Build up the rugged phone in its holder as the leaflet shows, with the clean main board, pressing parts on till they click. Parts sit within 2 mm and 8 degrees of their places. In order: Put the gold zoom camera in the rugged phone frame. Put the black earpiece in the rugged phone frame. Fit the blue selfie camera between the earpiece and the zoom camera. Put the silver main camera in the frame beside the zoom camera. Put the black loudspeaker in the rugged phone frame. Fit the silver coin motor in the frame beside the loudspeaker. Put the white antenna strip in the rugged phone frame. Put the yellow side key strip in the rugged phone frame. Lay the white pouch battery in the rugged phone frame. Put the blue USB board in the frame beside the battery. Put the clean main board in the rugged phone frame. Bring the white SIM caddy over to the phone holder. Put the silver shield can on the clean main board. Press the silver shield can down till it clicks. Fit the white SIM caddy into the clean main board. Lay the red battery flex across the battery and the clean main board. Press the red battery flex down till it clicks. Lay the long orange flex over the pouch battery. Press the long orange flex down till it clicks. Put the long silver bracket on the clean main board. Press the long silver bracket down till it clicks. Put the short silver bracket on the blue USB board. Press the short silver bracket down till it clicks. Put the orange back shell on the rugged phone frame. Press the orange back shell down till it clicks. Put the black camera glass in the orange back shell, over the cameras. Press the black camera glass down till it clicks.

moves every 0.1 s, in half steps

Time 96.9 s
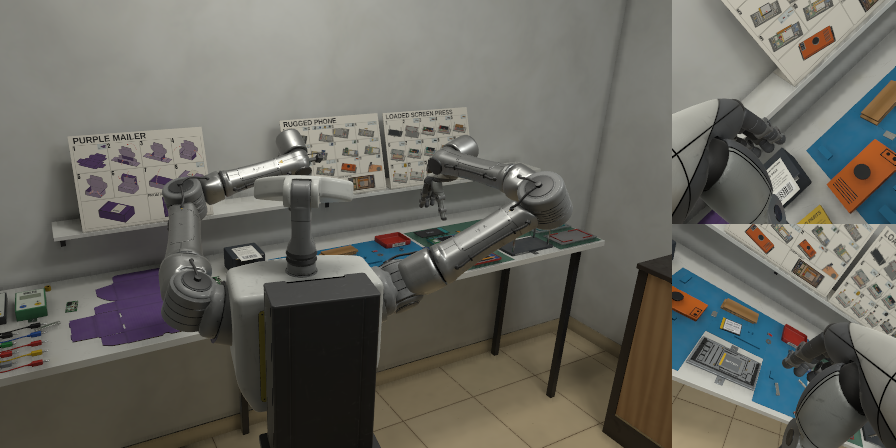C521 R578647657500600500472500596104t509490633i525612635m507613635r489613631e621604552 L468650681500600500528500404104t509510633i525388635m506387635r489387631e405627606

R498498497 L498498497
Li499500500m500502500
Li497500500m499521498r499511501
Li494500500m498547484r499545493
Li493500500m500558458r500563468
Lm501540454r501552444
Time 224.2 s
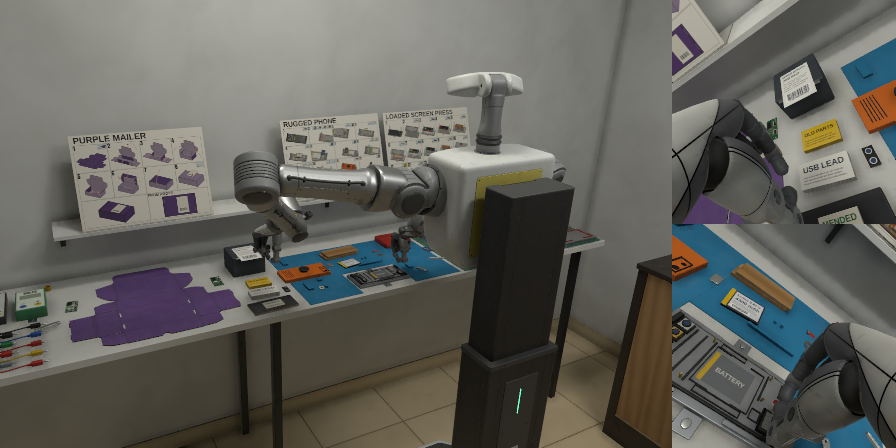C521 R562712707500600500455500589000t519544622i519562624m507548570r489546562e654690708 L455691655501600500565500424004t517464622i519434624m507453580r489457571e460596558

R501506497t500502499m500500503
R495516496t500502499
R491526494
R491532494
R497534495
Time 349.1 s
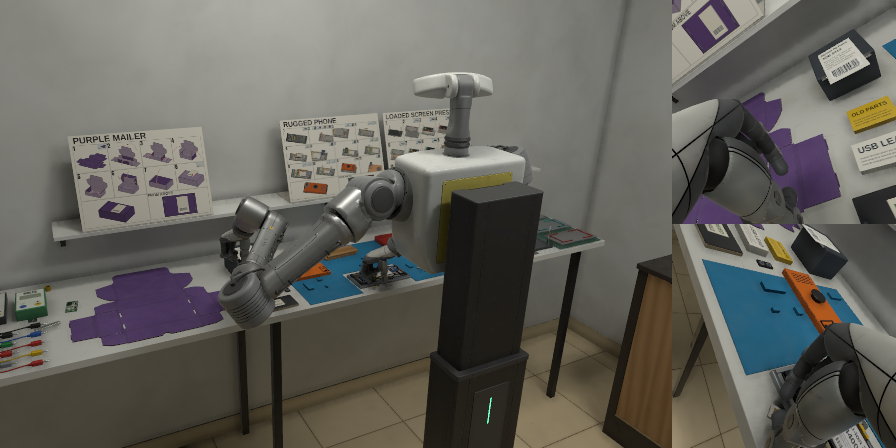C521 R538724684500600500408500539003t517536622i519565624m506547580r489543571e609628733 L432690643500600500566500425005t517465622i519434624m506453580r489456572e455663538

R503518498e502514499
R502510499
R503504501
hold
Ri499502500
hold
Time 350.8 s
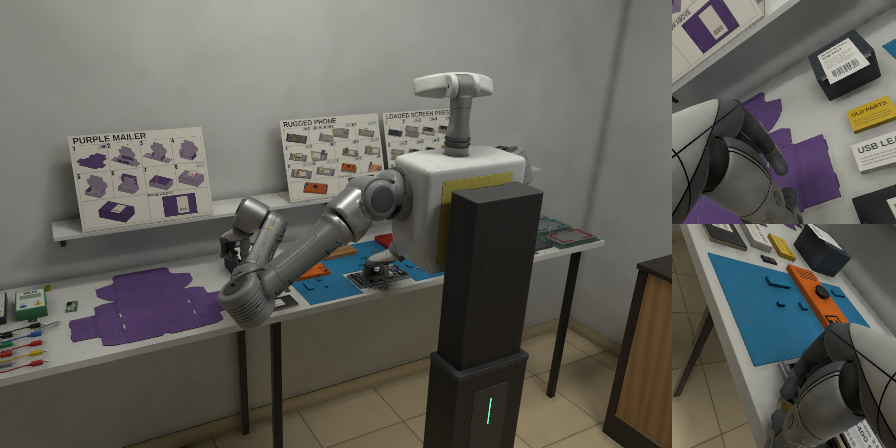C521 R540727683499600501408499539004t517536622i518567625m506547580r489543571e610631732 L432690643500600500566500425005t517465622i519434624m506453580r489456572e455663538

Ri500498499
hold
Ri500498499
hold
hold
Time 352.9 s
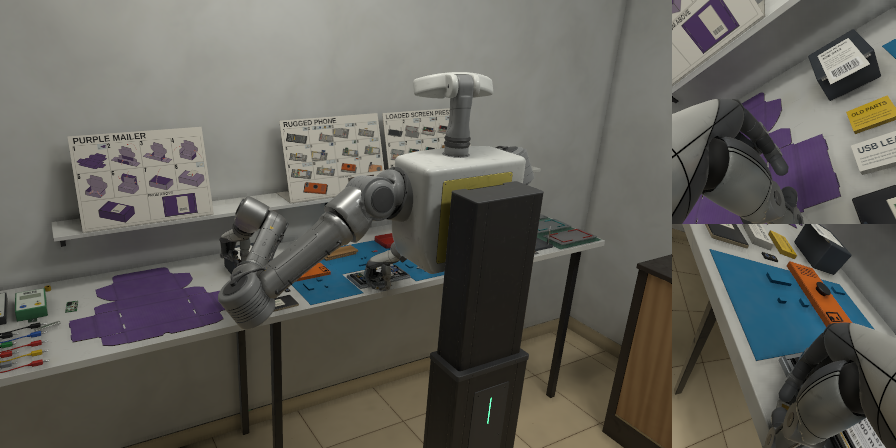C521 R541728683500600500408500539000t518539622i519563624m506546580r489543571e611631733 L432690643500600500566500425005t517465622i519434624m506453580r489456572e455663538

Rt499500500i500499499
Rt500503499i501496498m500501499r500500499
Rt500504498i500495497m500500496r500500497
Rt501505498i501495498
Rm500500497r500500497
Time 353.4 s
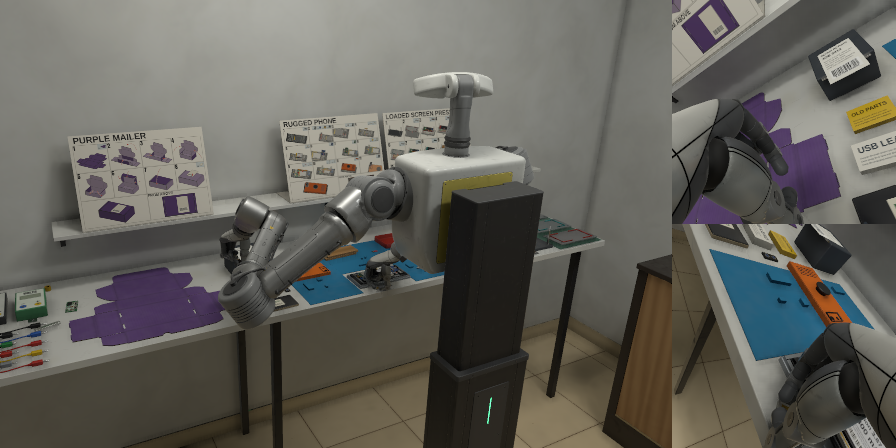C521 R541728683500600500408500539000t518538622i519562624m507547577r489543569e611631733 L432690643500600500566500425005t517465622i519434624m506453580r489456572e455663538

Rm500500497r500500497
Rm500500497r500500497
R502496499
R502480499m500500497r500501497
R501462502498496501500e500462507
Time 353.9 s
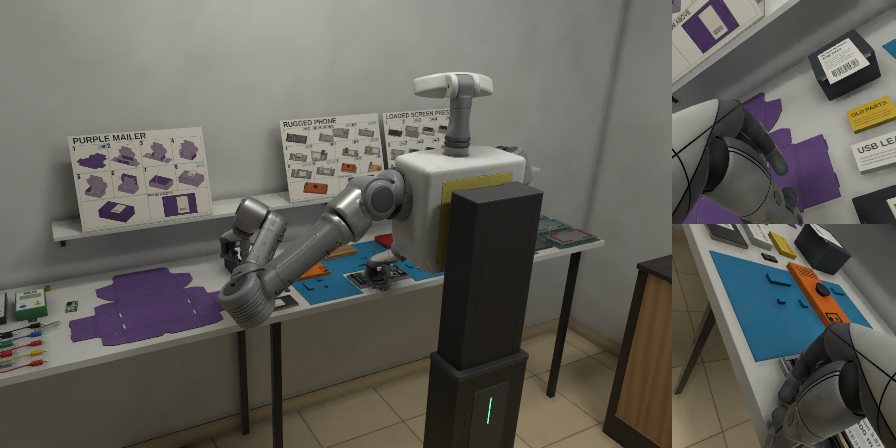C521 R541726683500600500408500539000t518539622i519562624m507547573r489544564e611630733 L432690643500600500566500425005t517465622i519434624m506453580r489456572e455663538

R496448512500480500500e504428514
R489444524500462500500m500501498r500502499e511412512
R481452537500444500500e517406511
R478464546500432500500e518416505
R478476546498434501500e514438503
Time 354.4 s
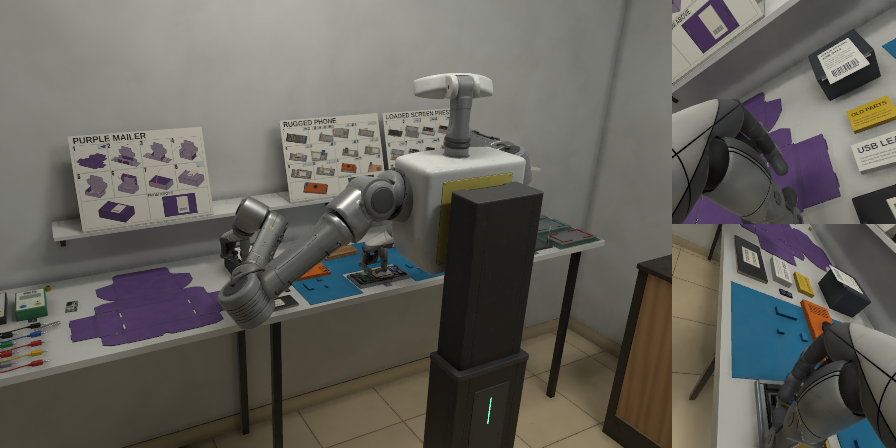C521 R538715689500600501400500508000t518539622i519562624m507548570r489546562e614610735 L432690643500600500566500425005t517465622i519434624m506453580r489456572e455663538

R482482541497442499500e507462500
R488488532499454498500
R491492523500468500500
R497496509498484501500
hold
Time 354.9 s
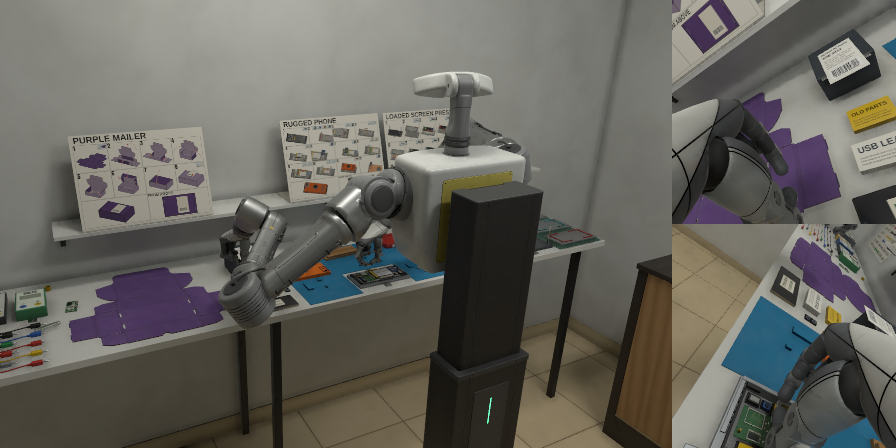C521 R534712697500600500406500466000t518539622i519562624m507548570r489546562e615604735 L432690643500600500566500425005t517465622i519434624m506453580r489456572e456662538

hold
R504508492
R508520487
R509530484
R508534487
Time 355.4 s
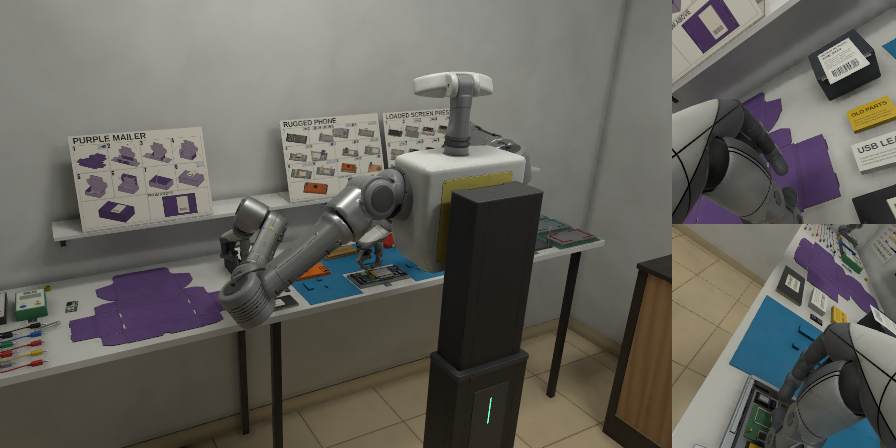C521 R534716695500600500406500466000t518539622i519562624m507548570r489546562e615608735 L432690643500600500566500425005t517465622i519434624m506453580r489456572e456662538

R506532491
R505526497
R502520499
R502514499
R502508499
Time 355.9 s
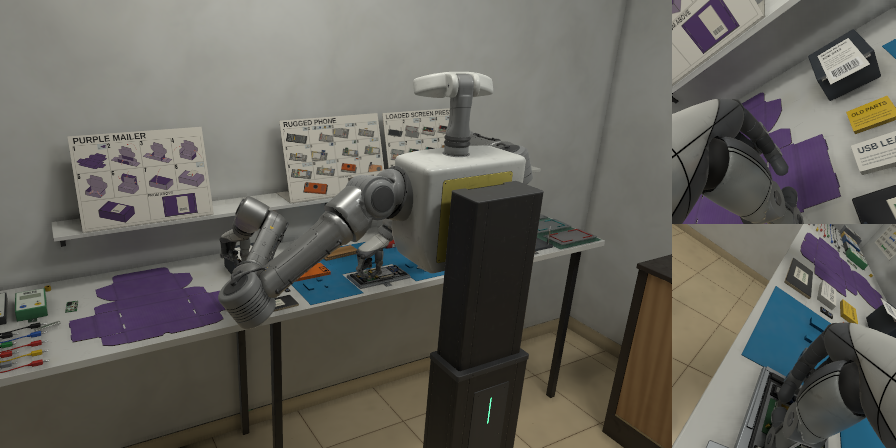C521 R535723694500600499406500466000t518539622i519562624m507548570r489546562e615615735 L432690643500600500566500425005t517465622i519434624m506453580r489456572e456662538

R499502498
hold
R502500499
R506500501
R508500502
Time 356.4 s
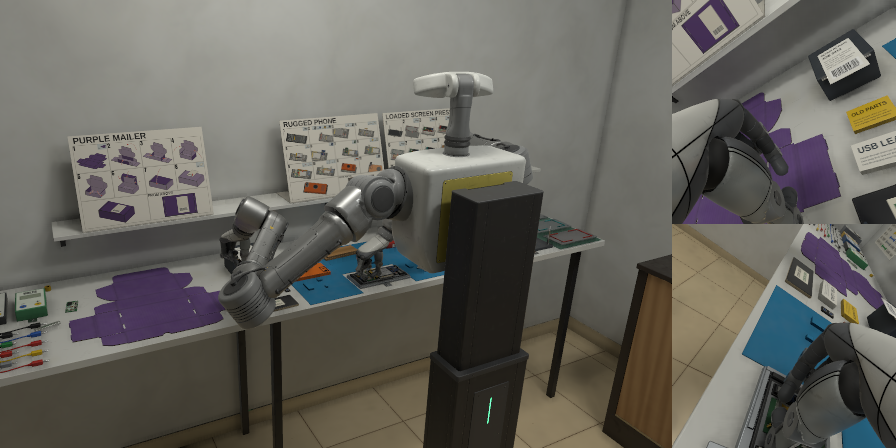C521 R535723694500600500406500466000t518539622i519562624m507548570r489546562e615615735 L432690643500600500566500425005t517465622i519434624m506453580r489456572e456662538

hold
hold
R503500501
R501500502
R499500503
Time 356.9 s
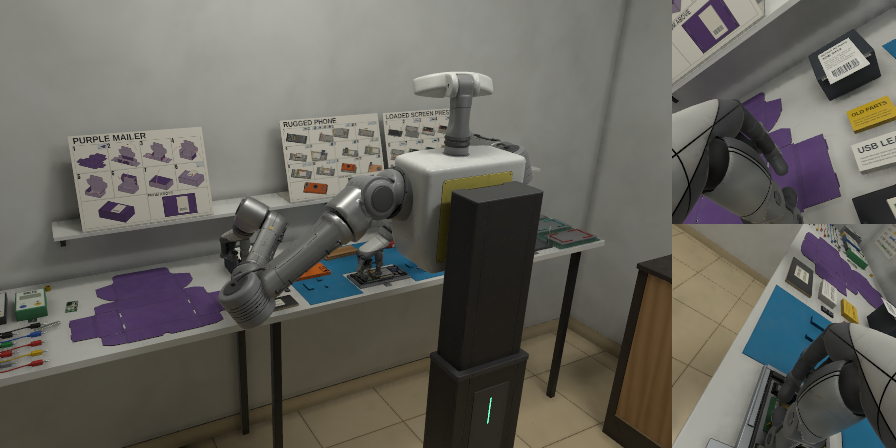C521 R535723695500600500406500466000t518539622i519563624m507548570r489546562e615615735 L432690643500600500566500425005t517465622i519434624m506453580r489456572e455662538

R499500503
hold
R501500502
hold
hold
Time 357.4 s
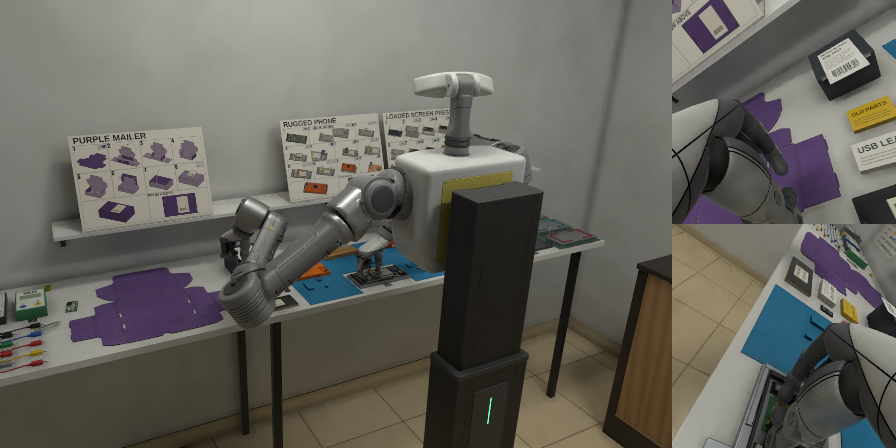C521 R535723695500600500406500466000t518539622i519563624m507548570r489546562e615615735 L432690643500600500566500425005t517465622i519434624m506453580r489456572e455662538

Rt501502499i500497499
Rt500499500i500500501
Ri500501500
Rt500499500
Rt500499500i500502500
Rt500498500i500502500
Rt500499500i500503500
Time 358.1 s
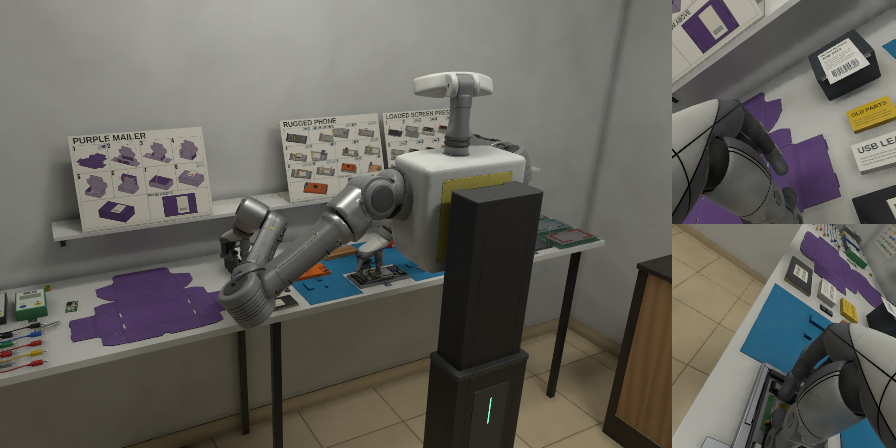C521 R535724695500600500406500466003t517537622i519564624m507548570r489546562e615615735 L432690643500600500566500425005t517465622i519434624m506453580r489456572e455662538

hold
R503492498
R503482498
R501468502i499501500m500499503r500499503
R498456508t500499500i499500500m500499506r500499505
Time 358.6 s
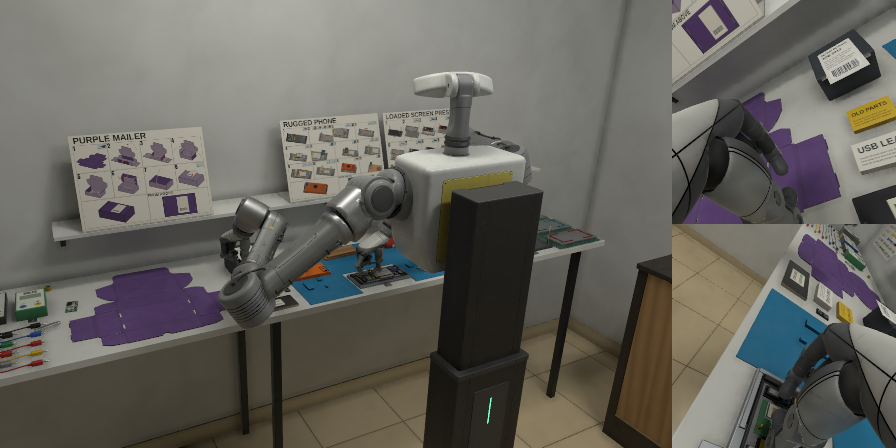C521 R534720695500600500406500466004t517537622i519566624m507547570r489546563e615612735 L432690643500600500566500425005t517465622i519434624m506453580r489456572e456662538

R497454514m500499507r500498507
R497460517m500500506
R498474511m500501504r500499504
R501488504m500500503
Rm500500502
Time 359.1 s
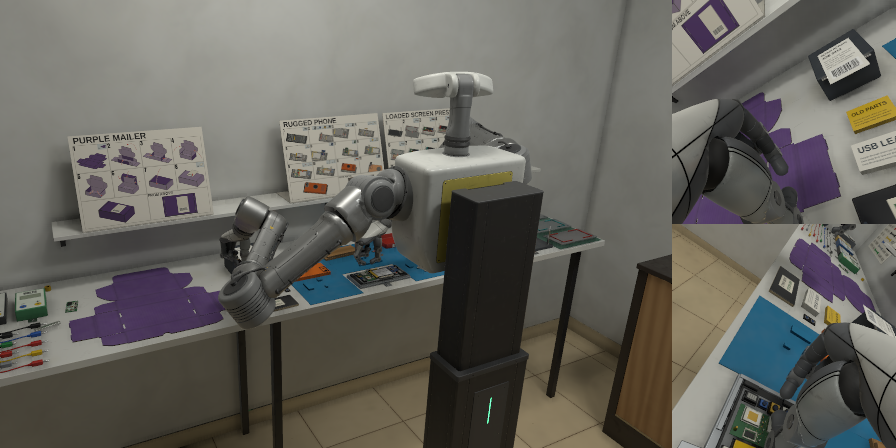C521 R533712698500600500406500466004t517536622i518567624m507546580r489544571e615604735 L432690643500600500566500425005t517465622i519434624m506453580r489456572e456662538

hold
hold
R505496511500510500500t500499500
R508494526500520500500
R510494544503530501500
R512494557501538502500e526494502
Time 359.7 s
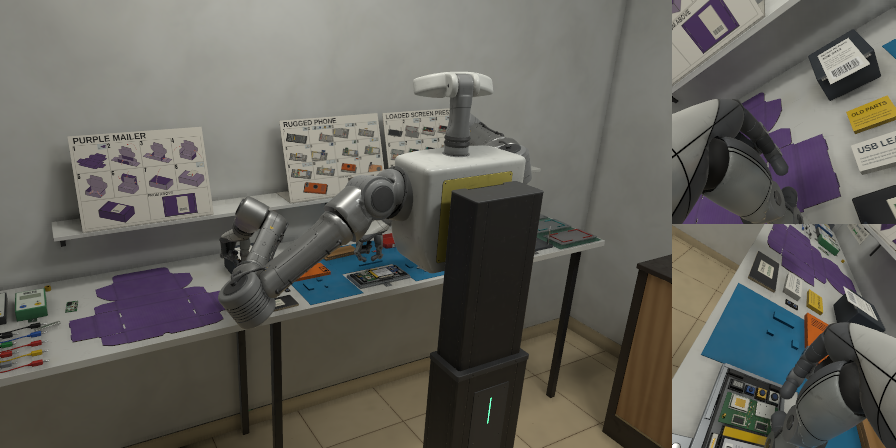C521 R534711705500600500402500482005t517535622i518567624m507546580r489544571e619603736 L432690643500600500566500425005t517465622i519434624m506453580r489456572e456662538

R516496571500548500500e527496501
R517496580500556500500e527496501
R517498583502558499500
R516498585503558501500
R518500584503558501500
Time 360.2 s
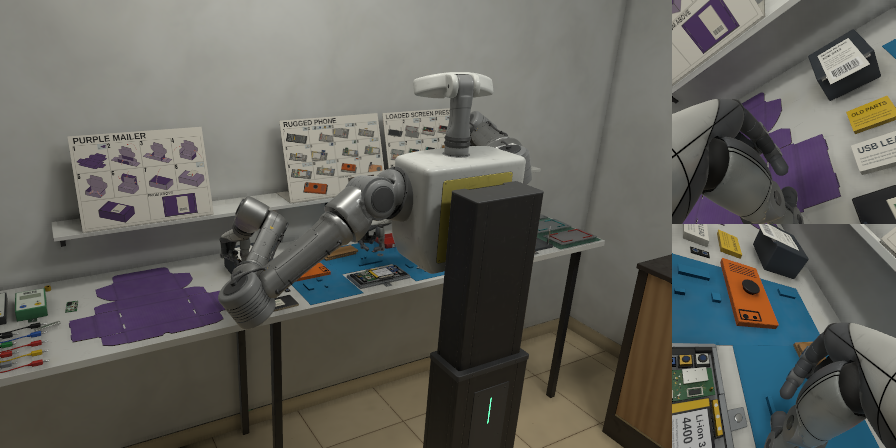C521 R538711727500600500405500532005t517535622i518567624m507546580r489544571e625602736 L432690643500600500566500425005t517465622i519434624m506453580r489456572e455663538

R518500584501558502500
R517502583503558501500e496498501
R515504584502560499500
R515504584502558499500e493514500
R516506581502556499500e498528501
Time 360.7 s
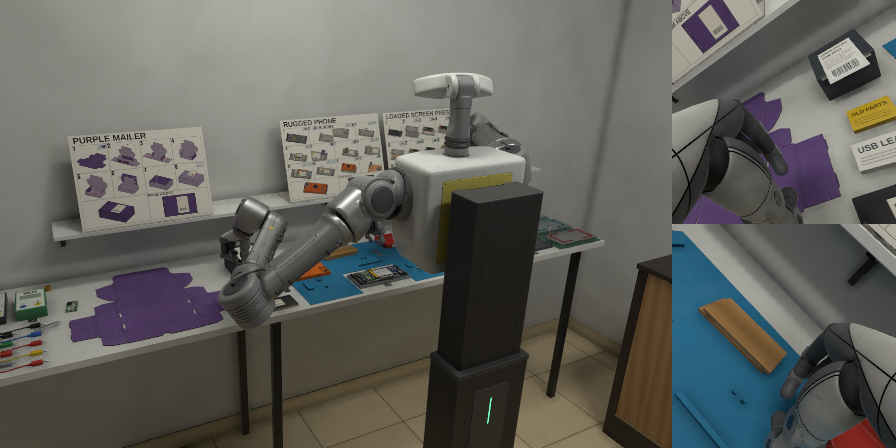C521 R542712749500600499434501575005t517535622i518567624m507546580r489544571e626603736 L432691643500600500566500425005t517465622i519434624m506453580r489456572e455663538

R516508574503552501500e491526501
R512510562503544501500
R510514544502532499500
R506514527502520499500
R503508512503510501500
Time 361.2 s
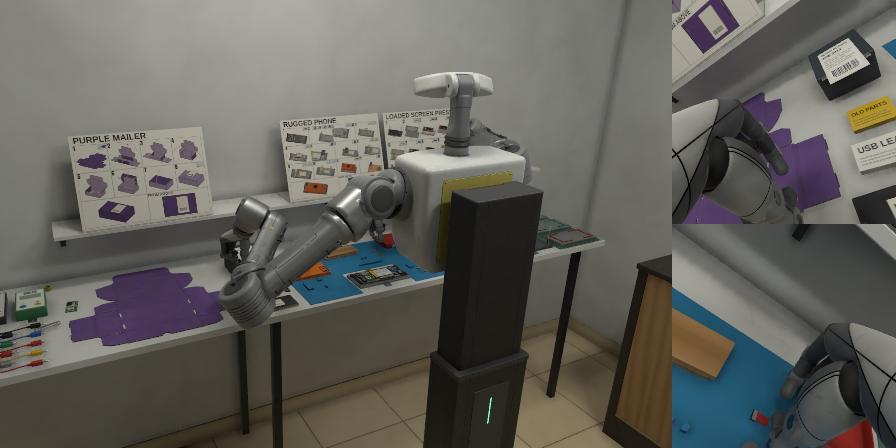C521 R544716762500600500460500592005t517535622i518567624m507546580r489544571e624608736 L432690643500600500566500425005t517465622i519434624m506453580r489456572e455662538

R502502503
hold
hold
R496510498
R489524495
R489534495
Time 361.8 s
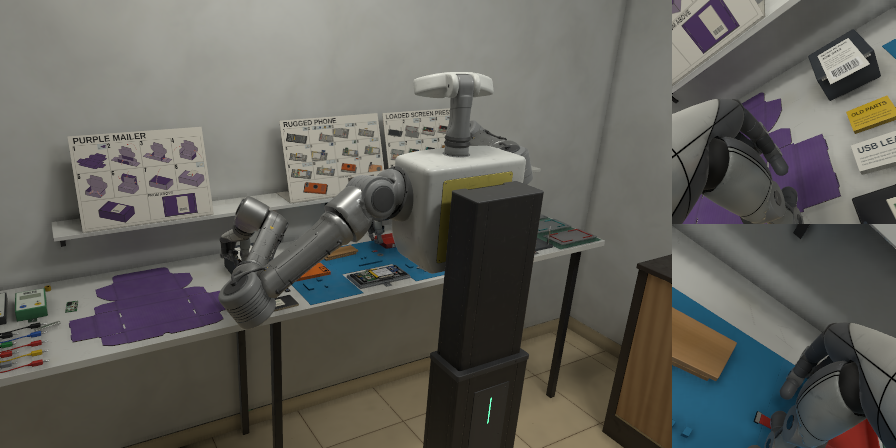C521 R543718762500600500461500592005t517535622i518567624m507546580r489544571e622611736 L432690643500600500566500425005t517465622i519434624m506453580r489456572e456662538

R492536496500502500500e476526497
R498532497e479524497
R501528497500500500500e489528498
R503522498e496522498
R503512501e499514498
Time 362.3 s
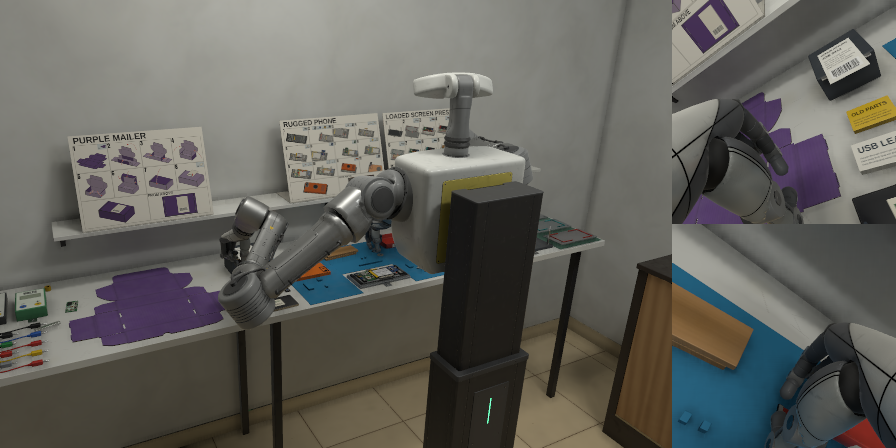C521 R542727761500600500461500592005t517535622i518567624m507546580r489544571e619617736 L432690643500600500566500425005t517465622i519434624m506453580r489456572e455663538

hold
hold
hold
R502500499
Rt500501500i500498500
Rt501504500i501495500
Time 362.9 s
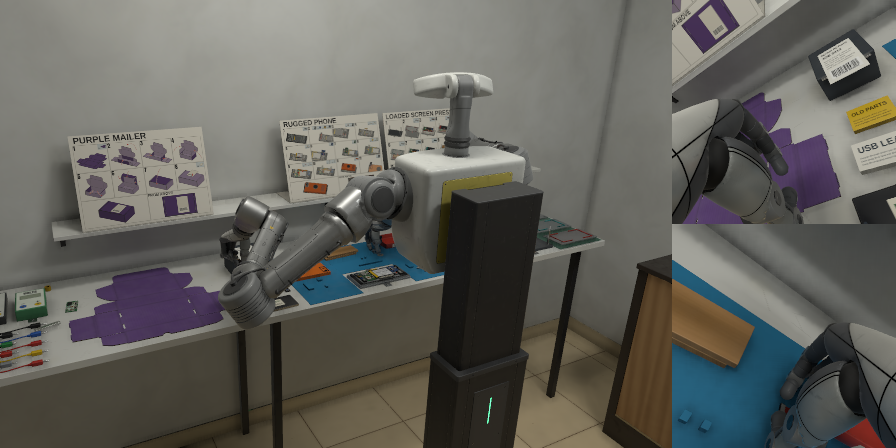C521 R542728762500600500461500592005t517535622i519566624m507546580r489544571e619619736 L432690643500600500566500425005t517465622i519434624m506453580r489456572e455663538

R503500498
Rt500504500i500495500
Rt501504500i500495500
Rt501504500i500495500
Rt500501499i500498499
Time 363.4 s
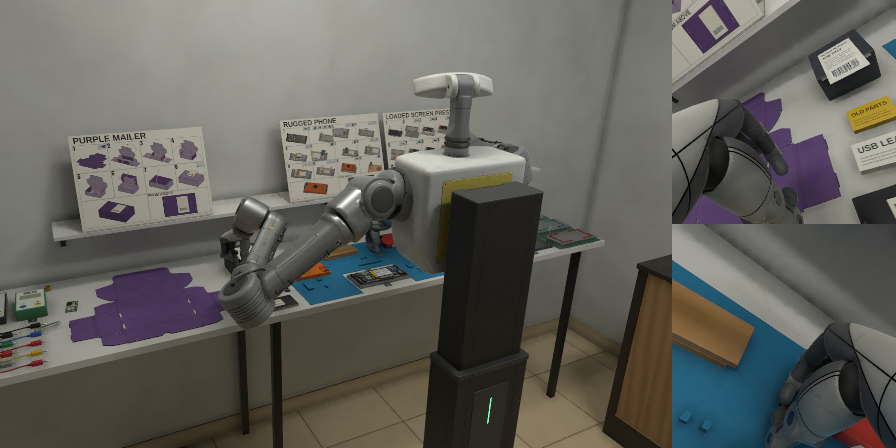C521 R542727762500600500461500592000t518539623i519561625m507547580r489544571e619619736 L432690643500600500566500425005t517465622i519434624m506453580r489456572e455663538

Rt501504498i501496497m500500498r500500498
Rt500505498m500500496r500500497
Ri501495498r500500497
Rm500500497r500500497
R502500499m500500497r500500497
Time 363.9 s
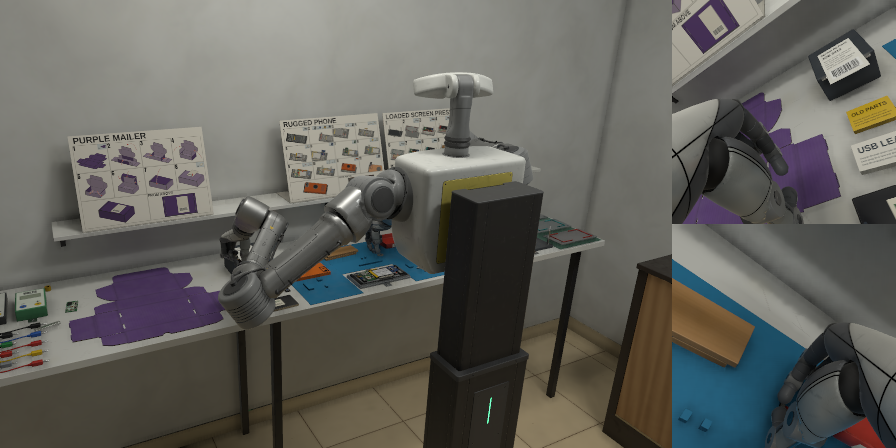C521 R542728762500600500461500592000t518539622i519561624m507547576r489544568e619619736 L432690643500600500566500425005t517465622i519434624m506453580r489456572e455663538

Rm500500497r500500497
R502498499m500500497r500501497
R503482498
R502464492m500501497r500501498
R501452466e499464503
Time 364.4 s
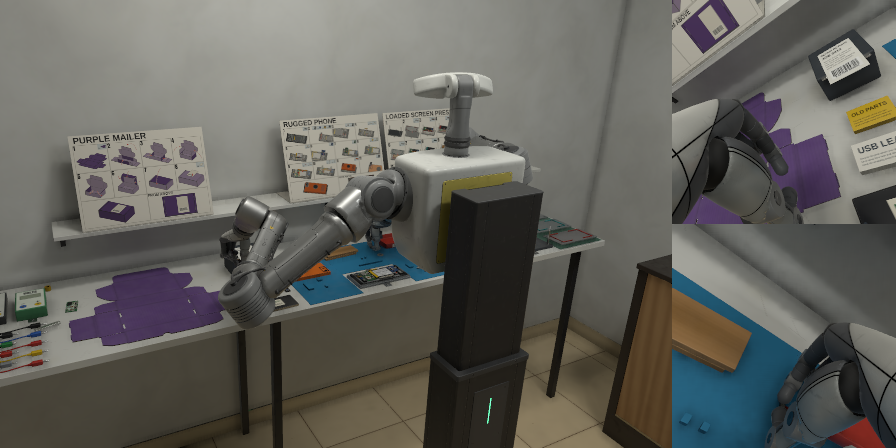C521 R542724761500600500461500592000t518539622i519561624m507547571r489545563e620616736 L432690643500600500566500425005t517465622i519434624m506453580r489456572e455663538

R501452432500502500500m500501498r500501498e494464502
R499462402e488476501
R497470384500502500500e480490499
R497480377499502498500e469498497
R496484375499504498500e458504494
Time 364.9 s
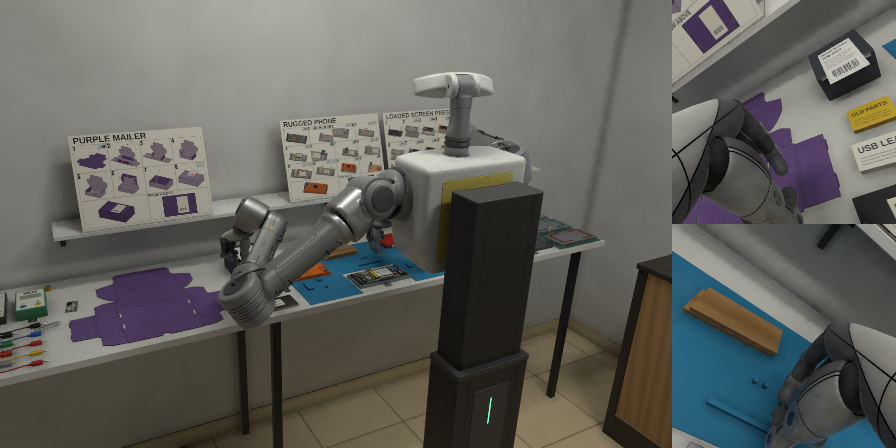C521 R541715736500600501463499593000t518539622i519561624m507548570r489546561e617610736 L432690643500600500566500425005t517465622i519434624m506453580r489456572e455662538

R498488374e447516492
R497490377499502498500e442522488
R498492389499502498500e443526487
R498492400500502500500e445524486
R501496425500502500500
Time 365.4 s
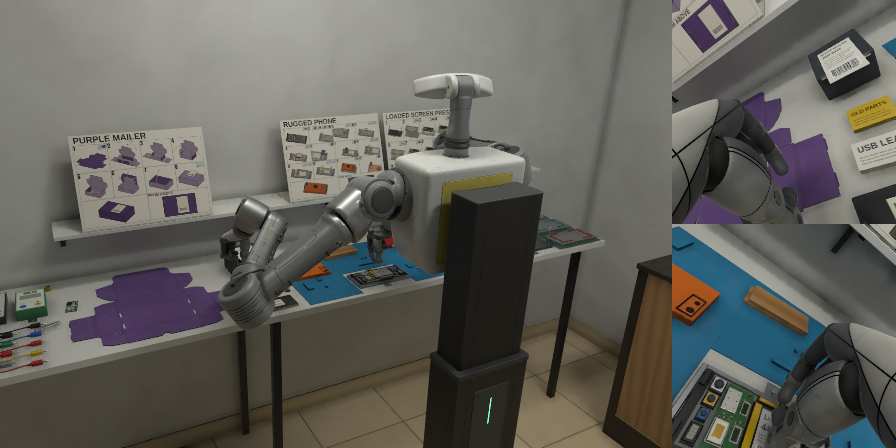C521 R540712704500600501465499594000t518539622i519561624m507548570r489546561e604616733 L432690643500600500566500425005t517465622i519434624m506453580r489456572e455663538

R500494450
R501498473
hold
hold
hold
R498510497
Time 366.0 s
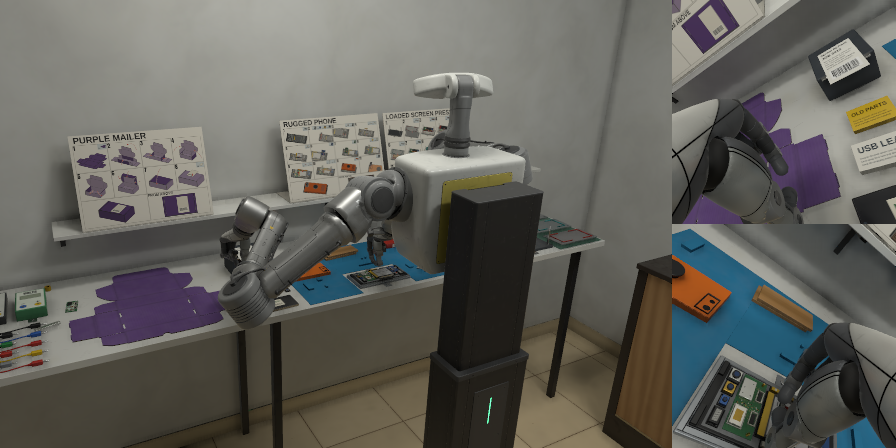C521 R540712700500600500466500594000t518539622i519561624m507548570r489546561e600618732 L432690643500600500566500425005t517465622i519434624m506453580r489456572e455663538

R492522496
R491532494e483522492
R492534496
R496532498
R502528499
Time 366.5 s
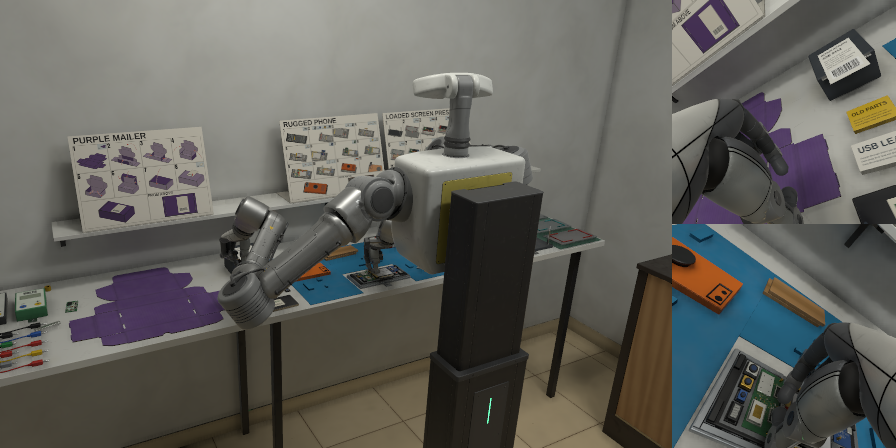C521 R537720699500600500466500594000t518539622i519561624m507548570r489546561e597624730 L432690643500600500566500425005t517465622i519434624m506453580r489456572e455663538

R504520499
R504512499e512524499
R502506499
hold
hold
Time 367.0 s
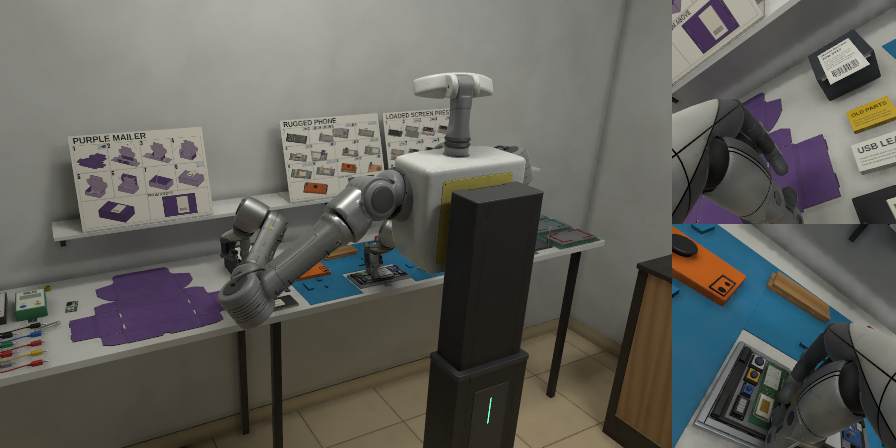C521 R537723699500600500466500594000t518539622i519561624m507548570r489546561e599629730 L432690643500600500566500425005t517465622i519434624m506453580r489456572e455663538

Ri500496498
Rt500501499i500499499
Rt500499500i500501500
hold
Rt500499500i500502500
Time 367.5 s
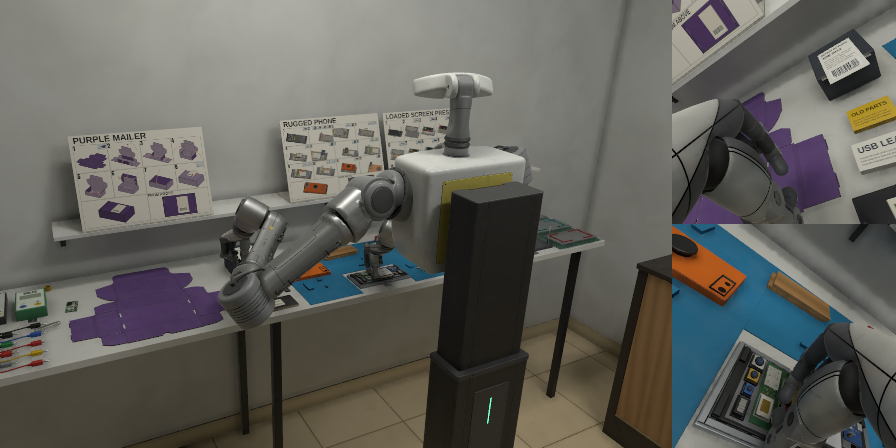C521 R537723699500600500466500594000t518538622i519561624m507548570r489546561e599629730 L432690643500600500566500425005t517465622i519434624m506453580r489456572e455663538

Rt500498500i500503500m500500502r500499502
Rt500497500i500504500
Rr500500501
Rt500497500
R504494499
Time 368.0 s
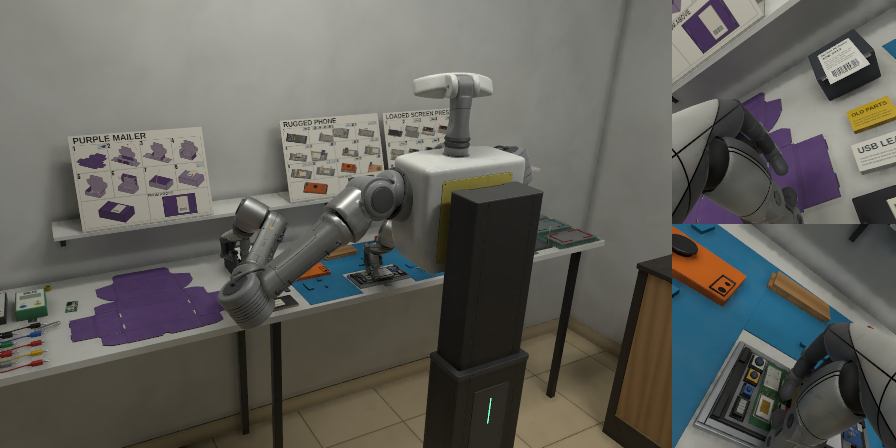C521 R537723699500600500466500594004t517536622i519566624m507548571r489545563e599629730 L432690643500600500566500425005t517465622i519434624m506453580r489456572e455663538

R504490499t500497501
R502488499t500499501m500499502r500499502
R502488499t500501500m500499505r500499505
Rm500500506r500499506
Rt500502500m500500505r500499505
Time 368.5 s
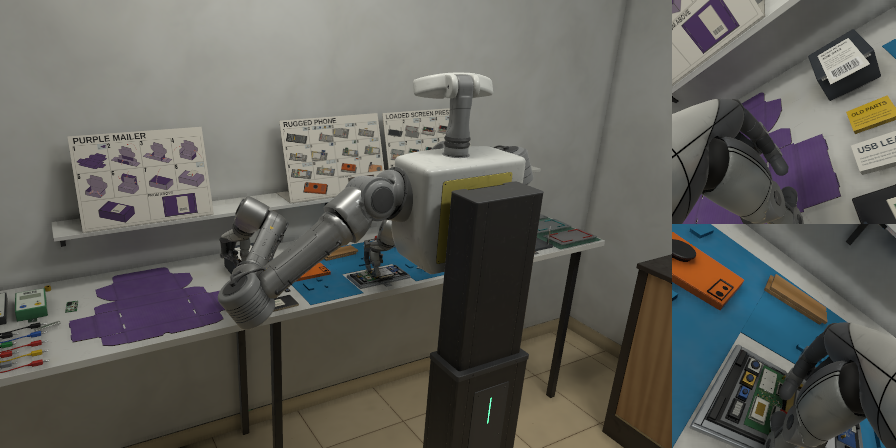C521 R537721699500600500466500594005t517535622i519566624m507547576r489544567e599627730 L432690643500600500566500425005t517465622i519434624m506453580r489456572e455663538

R502498499t500501500m500500504r500499503
Ri499499500r500500502
Rt500502500i499498500
R510498501t501505500i500495500r500500501
R517500503t501505500i501495500
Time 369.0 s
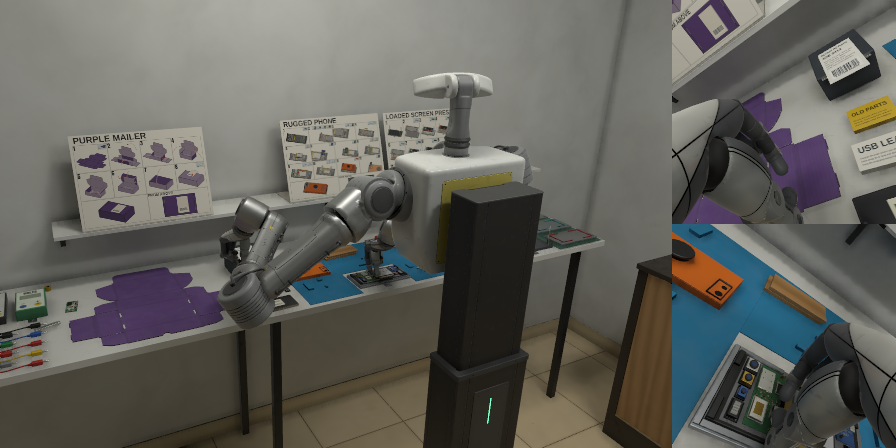C521 R538721699500600500466500594000t518539622i519563624m507547580r489543571e599627730 L432690643500600500566500425005t517465622i519434624m506453580r489456572e455663538

R518502505t501505500i501494500
R517502503497500499500t501505500i501494500
R513502501t500502500i500497500
R507502500t500504499i500496498m500500499r500500499
R503506501t501506498i501494497m500500496r500500497
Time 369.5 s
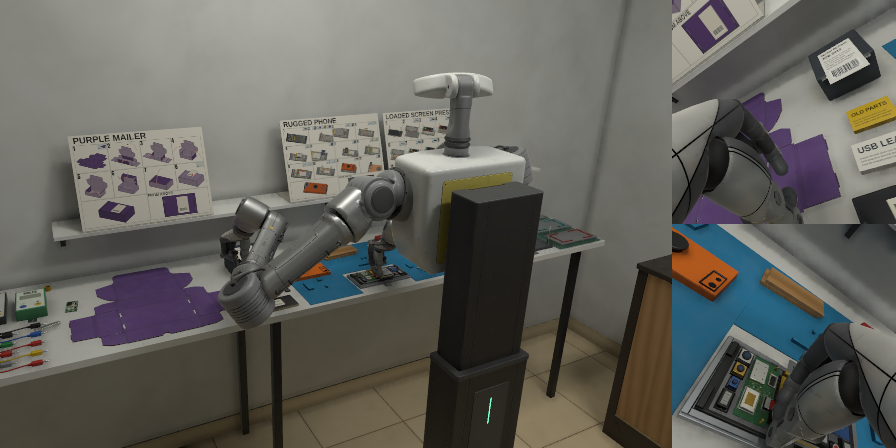C521 R541722700500600499466501594000t519544622i519557624m507547579r489543571e603627731 L432690643500600500566500425005t517465622i519434624m506453580r489456572e455663538

R503510501r500500497
R502514499t500503499i500497499m500500497r500500497e495510496
R503518498i500498499m500500497r500500497e494514494
R503522498500500500500t501505499i501496499m500500497r500500497e498522494
R503526498m500500497r500501497e507530496
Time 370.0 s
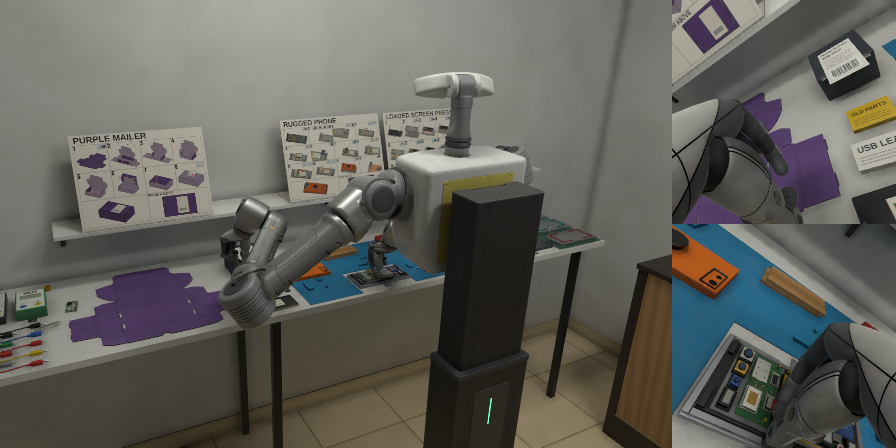C521 R541724700499600500466500594000t519544621i520556622m507547573r489543566e603629731 L432690643500600500566500425005t517465622i519434624m506453580r489456572e455663538

Rm500500497e504526495
Rr500501498
R503514498m500501498r500501498e502518496
R503504498e509518499
R503500498
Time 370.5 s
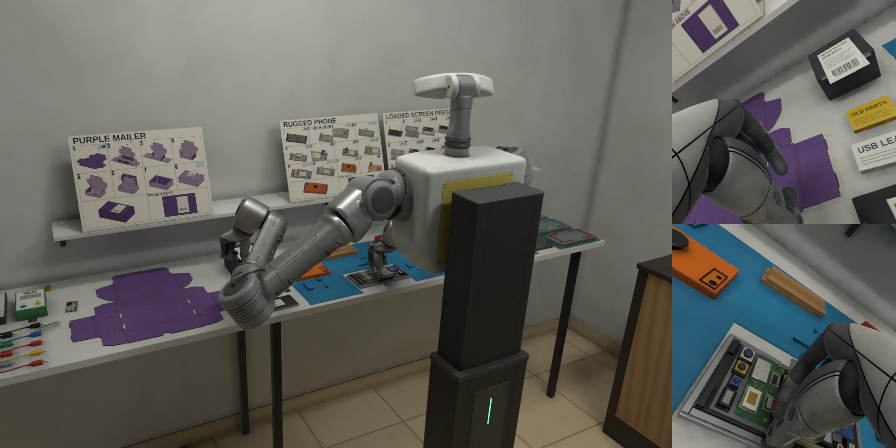C521 R541723700500600499466500594000t519544622i520556623m507548570r489545563e605632731 L432691643500600500566500425005t517465622i519434624m506453580r489456572e455663538

R503496498m500500499r500501499
hold
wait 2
Rt500506498i500495498
hold
hold
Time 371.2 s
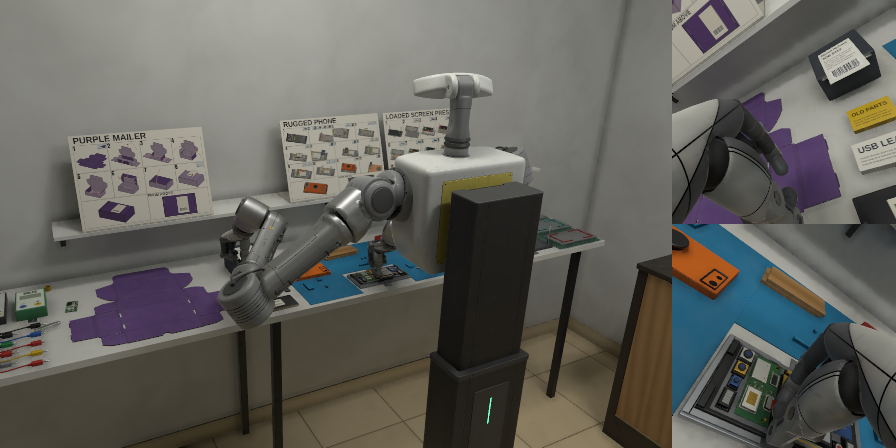C521 R541723700500600499466501594000t519544623i520556624m507548569r489546562e605632731 L432690643500600500566500425005t517465622i519434624m506453580r489456572e455663538

R508484504500502500500
R517470511500504500500t500503498i500497498m500500502r500499501
R537468531500512500500t500496499i500504499m499501504r500498505
R558476550500520500500t498491500i499510500m500497506r500497507e559472516
R576484567500526500500t499490500i499510500m500499508r500498507e576470517
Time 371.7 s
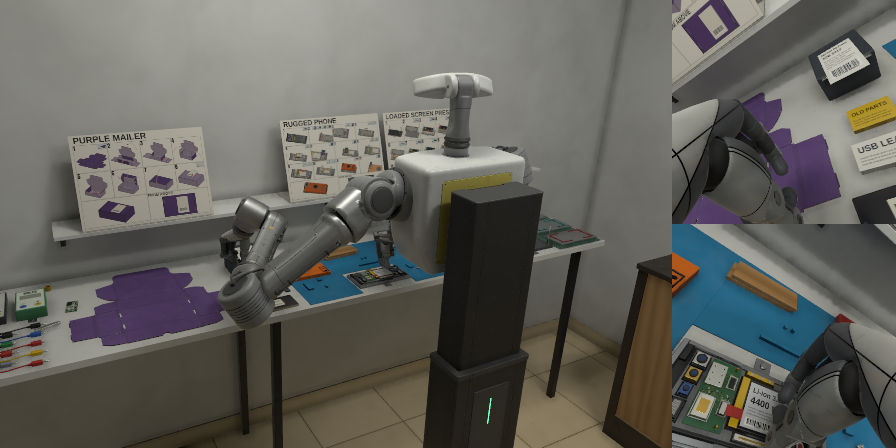C521 R549717708500600499476501597000t518539622i519563624m507546575r489543568e614627734 L432690643500600500566500425005t517465622i519434624m506453580r489456572e455663538

R585488573500530500500r500500505e584468514
R588490578500532500500m499501504e589474508
R589490580500532500500e590474502
R588494578502530499500m500500501e588474499
R588494578502532499500e583472495
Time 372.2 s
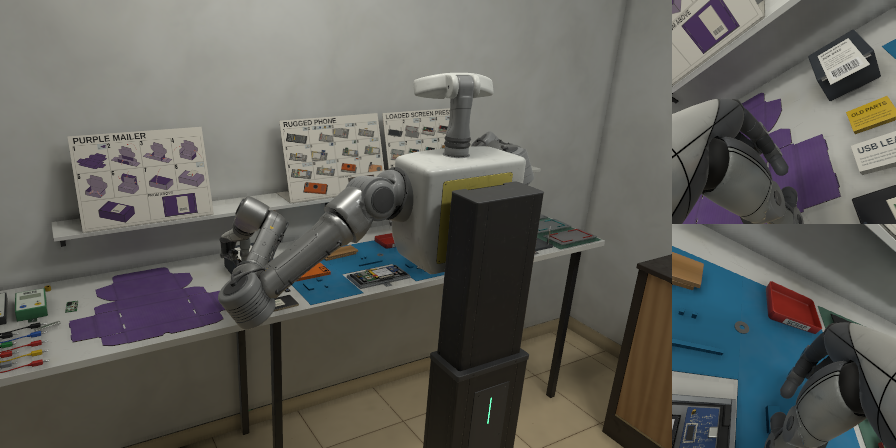C521 R572715729500600499504501600007t517534622i519568624m507547580r489544571e638619736 L432690643500600500566500425005t517465622i519434624m506453580r489456572e455663538

R590496577502532499500t500501500e578472491
R590496577500532500500e573476487
R589496580502532499500e569476485
R588496578502530499500e559474484
R588496578502530499500e553476486
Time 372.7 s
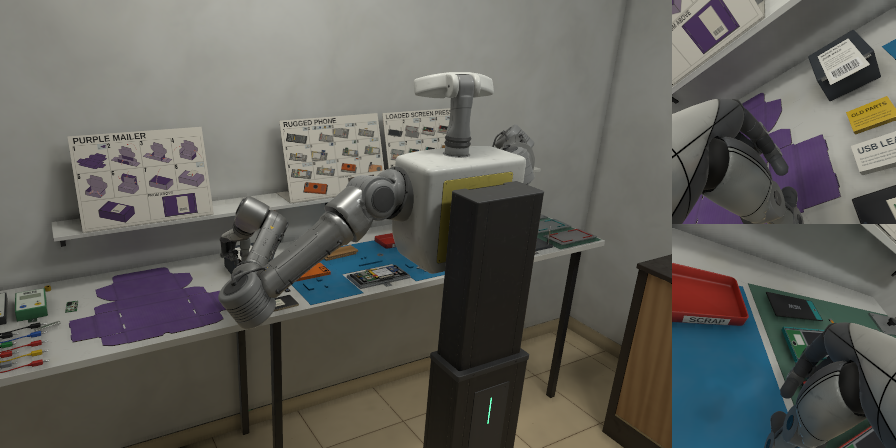C521 R595714750500600499532501595006t517535622i519568624m507547580r489544571e657612732 L432690643500600500566500425005t517465622i519434624m506453580r489456572e455662538

R590498577500532500500e551480483
R588498578500532500500e545482484
R588496578502530499500e538488484
R588498578502532499500e530492487
R588498578502532499500e522492490
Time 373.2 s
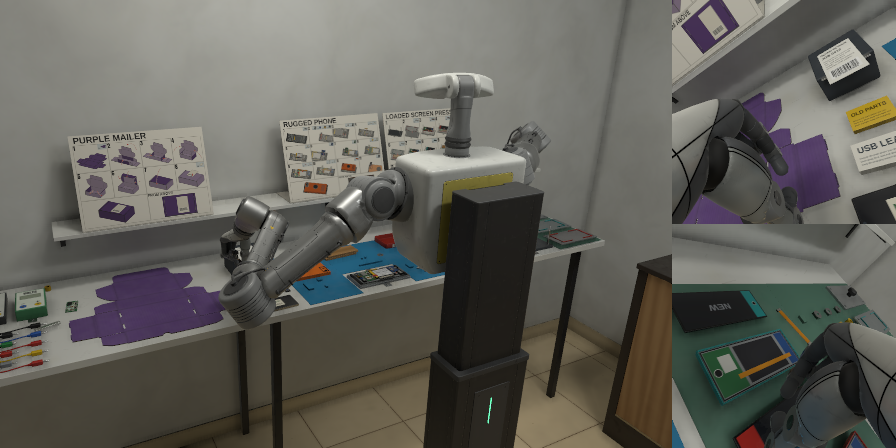C521 R616714769500600499556501583006t517535622i519568624m507547580r489544571e669608728 L432690643500600500566500425005t517465622i519434624m506453580r489456572e455663538

R587498577502530499500e513492494
R587500577502530499500e511496495
R587500577502532499500e500504500
R586502575502532499500
R577502569502528499500
